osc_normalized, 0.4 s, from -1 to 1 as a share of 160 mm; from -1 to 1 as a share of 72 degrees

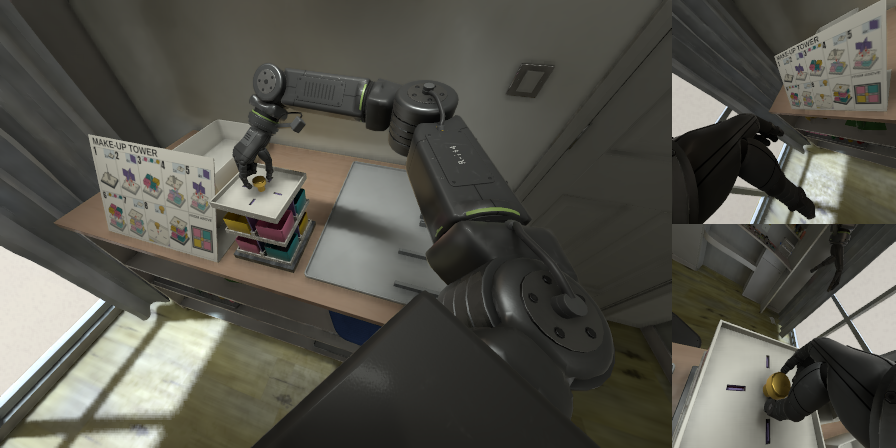R 571 -168 244, 1 0 -100, -7 100 0, 25, tips 13 14 104, 13 65 106, 6 37 62, -9 34 55, -18 33 50. L 504 264 306, 0 0 -100, -100 0 0, 81, tips 13 10 103, 18 -89 104, 3 -90 105, -11 -90 102, -24 -88 86. Base. Head -38 49. Camera 115 -48 582, 52 -40 -76, -61 -79 0

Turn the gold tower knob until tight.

[0.000, -0.001, -0.005, -0.005, 0.006, -0.018, 0.62, 0.000, 0.044, 0.000, 0.000, -0.053, 0.000, 0.000, 0.000, 0.000, 0.000, 0.000, 0.000, 0.000, 0.000, 0.000, 0.000, 0.000, 0.000, 0.000, 0.000, 0.000, -1.00, 0.000, 0.000, 0.000, 0.000, 0.000, 0.000, 0.000, 0.000, 0.000, 0.000, 0.000, 0.000, 0.000, 0.000, 0.000, 0.000, 0.000, 0.000, 0.000, 0.000]
